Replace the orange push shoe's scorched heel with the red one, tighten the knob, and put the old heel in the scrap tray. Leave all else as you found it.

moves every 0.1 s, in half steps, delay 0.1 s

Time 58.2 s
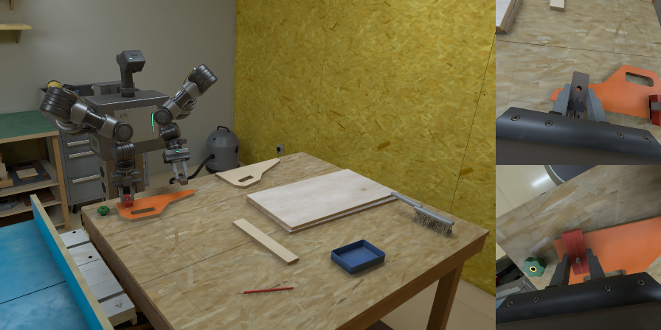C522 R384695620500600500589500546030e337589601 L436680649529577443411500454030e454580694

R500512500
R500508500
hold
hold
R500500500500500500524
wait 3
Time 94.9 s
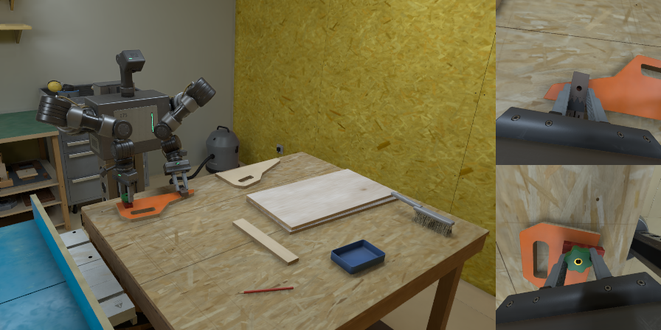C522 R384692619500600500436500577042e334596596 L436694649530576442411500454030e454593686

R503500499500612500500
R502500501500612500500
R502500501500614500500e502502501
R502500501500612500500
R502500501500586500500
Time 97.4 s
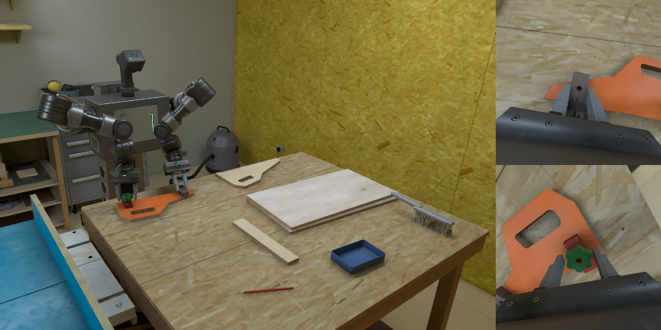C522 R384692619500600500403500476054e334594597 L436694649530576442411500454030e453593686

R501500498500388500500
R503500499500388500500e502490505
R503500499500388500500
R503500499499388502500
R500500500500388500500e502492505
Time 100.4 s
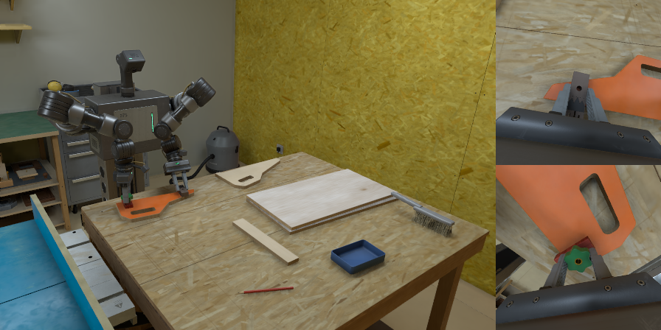C522 R384692619499600500502500400042e335592599 L436694649530576442411500454030e453593686

L500512500
R500500500
hold
hold
R500500500500508500500
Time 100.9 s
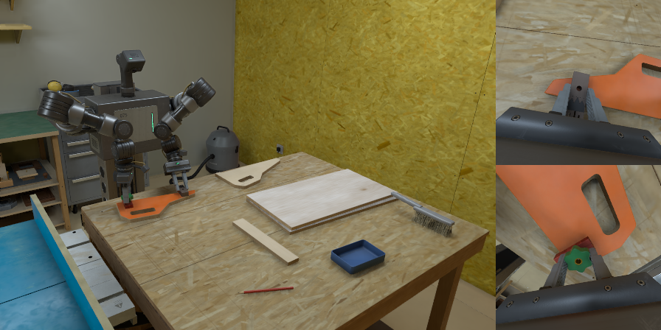C522 R385692619500600500512500401042e335592599 L436694649530576442411500454030e453593686

R500500500500522500500
R500500500500534500500
R501500498500536500500
R503500497500530500500
R503500497500524500500
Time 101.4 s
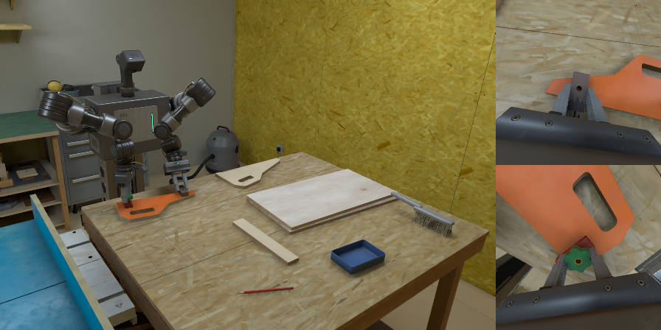C522 R384692619500600500494500400042e335593598 L436694649530576442411500454030e453593686

R503500497500520500500
R503502499500498500500
hold
hold
hold
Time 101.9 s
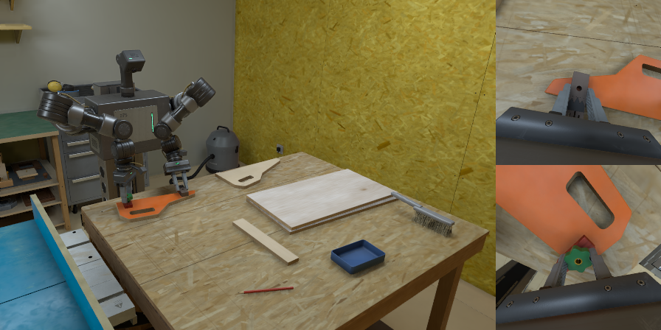C522 R384692619500600500489500401042e335593598 L436694649530576442411500454030e453593686

hold
R500502500500506500500
R500502500500514500500
R503502499500514500500
hold
hold
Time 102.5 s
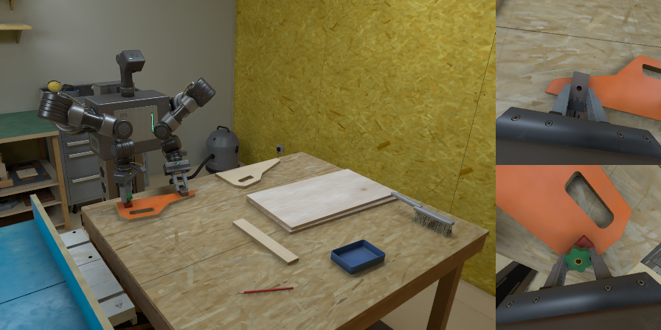C522 R384692620499600500486500401042e335593598 L436694649530576442411500454030e453593686

hold
R503502497500514500500
R503502497500522500500
R503502497500526500500
R503502499500496500500
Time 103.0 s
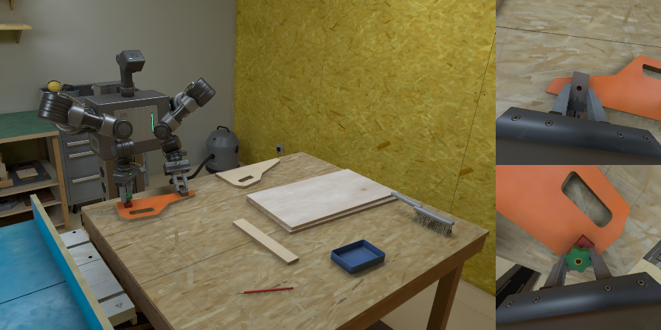C522 R384692620499600501478500403042e335593598 L436694649530576442411500454030e453593686

hold
hold
hold
hold
R500502500500510500500
R500502500500526500500
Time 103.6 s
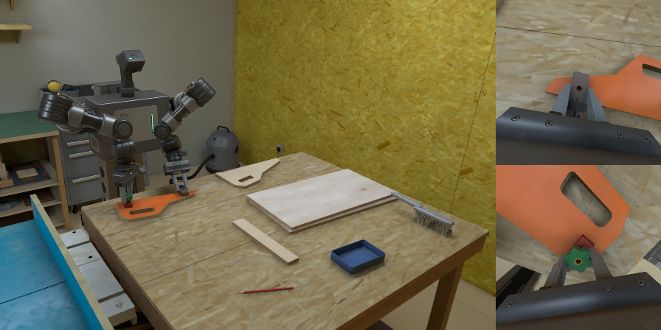C522 R384692620499600500480500402041e335593598 L436694649530576442411500454030e453593686

R503502499500540500500
R503502497500544500500
R504502495500542500500
R504502495500536500500
R504502495500526500500
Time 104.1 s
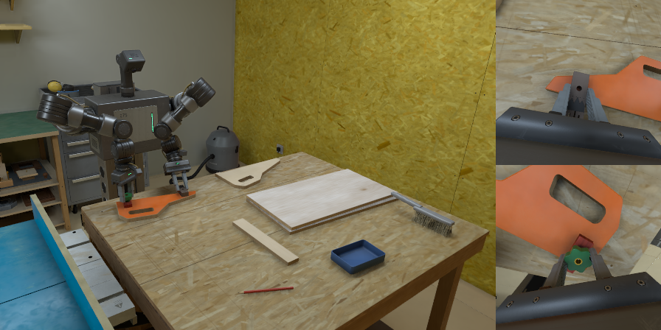C522 R384692620499600501458500409041e335594597 L436694649530576442411500454030e453593686

hold
L499510502
L499512502
R502500494500510500515
hold
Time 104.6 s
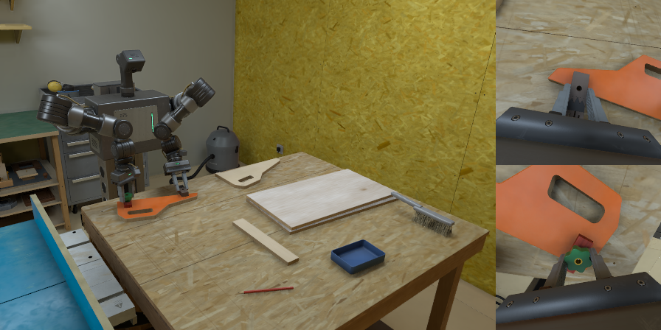C522 R384692620499600501452500412042e335595597 L436694649530575441411500454030e453593685

hold
R501502498499506502500
R501500498 L499508502
R501492498 L499490502
R500482500e496480507 L498466499
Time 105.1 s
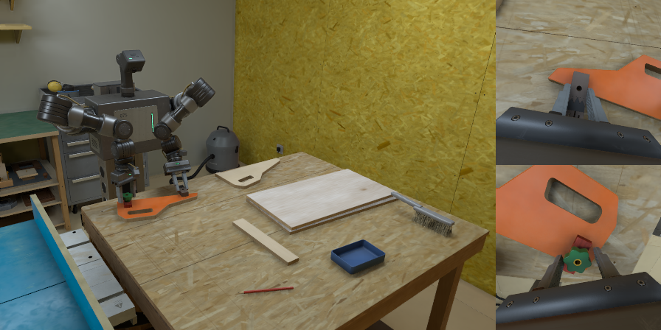C522 R384692620499600500448500415057e335595597 L436694649530575442411500454030e453593686

R499468502 L494438487
R497454501 L489420477
R482446490 L486412468
R467440478 L484414465
R458438473 L488436473
